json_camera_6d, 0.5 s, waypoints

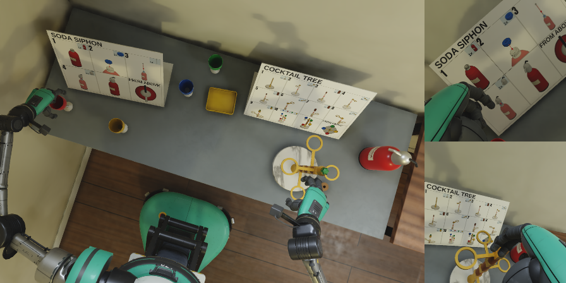R 247 145 957, -14 -7 99, 67 -74 4, 58, tips 15 11 124, 24 83 125, 6 84 125, -10 40 66, -21 39 59. L -562 -137 1215, 6 5 100, -37 93 -3, 52, tips 15 -1 124, 15 -92 125, 7 -44 74, -10 -40 66, -21 -39 59. Base. Camera 1414, 1 -6 -100
{"right": {"position": [0.247, 0.145, 0.957], "rotation": [-0.727, -0.671, -0.147, 0.673, -0.738, 0.040], "gripper": 0.058, "thumb": [0.015, 0.011, 0.124], "index": [0.024, 0.083, 0.125], "middle": [0.006, 0.084, 0.125], "ring": [-0.010, 0.040, 0.066], "little": [-0.021, 0.039, 0.059]}, "left": {"position": [-0.562, -0.137, 1.215], "rotation": [0.928, 0.363, -0.079, -0.366, 0.930, -0.026], "gripper": 0.052, "thumb": [0.015, -0.001, 0.124], "index": [0.015, -0.092, 0.125], "middle": [0.007, -0.044, 0.074], "ring": [-0.010, -0.040, 0.066], "little": [-0.021, -0.039, 0.059]}, "base": [0.000, 0.000, 0.000]}

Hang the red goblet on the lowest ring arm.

{"right": {"position": [0.247, 0.145, 0.956], "rotation": [-0.723, -0.676, -0.145, 0.678, -0.734, 0.041], "gripper": 0.058, "thumb": [0.015, 0.011, 0.124], "index": [0.024, 0.084, 0.125], "middle": [0.006, 0.084, 0.125], "ring": [-0.010, 0.040, 0.066], "little": [-0.022, 0.039, 0.060]}, "left": {"position": [-0.632, -0.156, 1.265], "rotation": [0.956, 0.293, -0.019, -0.294, 0.954, -0.060], "gripper": 0.051, "thumb": [0.015, -0.001, 0.124], "index": [0.015, -0.092, 0.125], "middle": [0.007, -0.043, 0.073], "ring": [-0.010, -0.040, 0.066], "little": [-0.021, -0.039, 0.059]}, "base": [0.000, 0.000, 0.000]}
